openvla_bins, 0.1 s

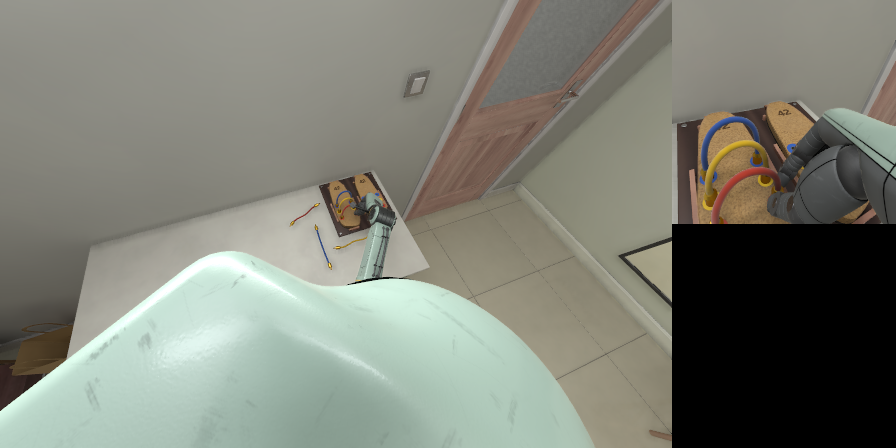R 98 -62 1003, -42 28 87, 44 -78 46, 0, tips 19 43 149, 23 70 150, 8 54 76, -13 52 67. Base. Head 43 60. Camera 1721, 0 -50 -87

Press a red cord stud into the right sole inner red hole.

128 129 129 128 128 128 0 128 128 128 128 128 128 128 128 128 128 128 128 128 128 128 128 128
